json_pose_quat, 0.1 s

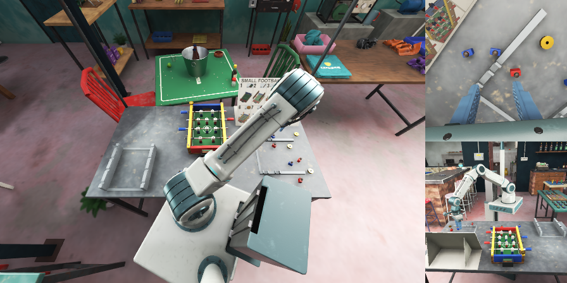R -169 -565 140, 0 0 -100, -93 38 -1, 44. Base. Head -67 56. Camera -49 84 812, 22 -51 -83, -92 -39 0
{"arm": {"position": [-0.169, -0.565, 0.140], "rotation": [0.001, -0.557, 0.830, -0.003], "gripper": 0.044}, "base": [0.000, 0.000, 0.000], "head": [-1.174, 0.979]}

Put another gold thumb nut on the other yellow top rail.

{"arm": {"position": [-0.234, -0.562, 0.105], "rotation": [0.001, -0.597, 0.802, -0.003]}, "head": [-1.173, 0.978]}
